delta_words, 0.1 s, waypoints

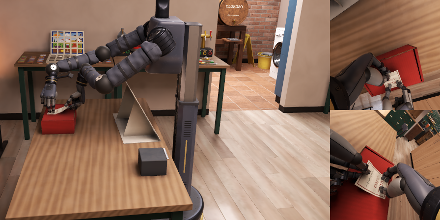R -571 699 1811, -1 100 0, 6 0 -100, 19, tips 15 30 124, 24 64 125, 6 64 125, -10 41 66, -22 39 60. L -492 683 1830, -75 52 -41, -48 -85 -20, 0, tips 15 -36 124, 23 -48 125, 6 -53 125, -10 -42 59, -21 -41 54. Base. Camera 790, 2 35 94, 100 -5 0

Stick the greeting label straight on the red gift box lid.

R down 8 away 1 ccw 1 close 3t499503499i500500499m501501501r500500500l500500500 L left 2 down 1 tipaway 0 open 18t500507500i501484500m500490500r500501503l500500502 B500500500
